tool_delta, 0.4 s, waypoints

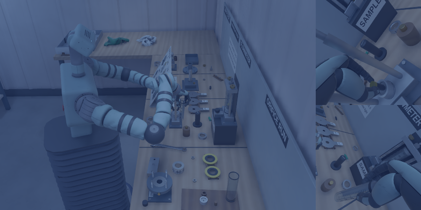R 92 886 1294, 0 100 0, 89 0 46, 17, tips 13 24 104, 20 53 105, 5 54 105. L 66 1060 1500, 4 99 11, -100 3 8, 4, tips 13 -26 104, 13 -49 106, 6 -37 59. Base. Camera 1148, -2 56 83, 100 4 0

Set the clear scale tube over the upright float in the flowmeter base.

R500500500500500500485t501511497i499496499m500494498 L500500500500500500504t500503500i500497500m500500500 B500500500
